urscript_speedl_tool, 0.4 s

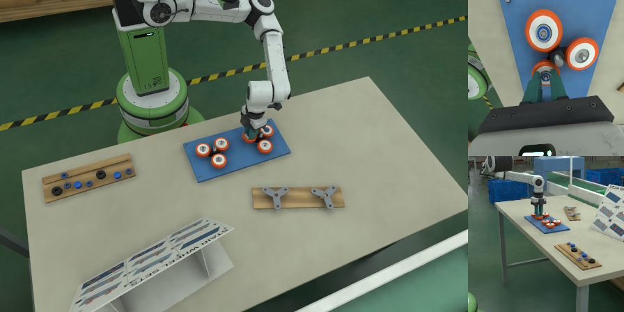R 144 990 715, 0 100 0, 51 0 -86, 21. Base. Camera 1041, 7 85 52, 100 -8 0

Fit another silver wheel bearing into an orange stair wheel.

speedl(in_tool([0.000, 0.000, 0.000, 0.00, 0.00, 0.00]), a=5)
rq_move(157)
set_base([0.000, 0.000, 0.000])
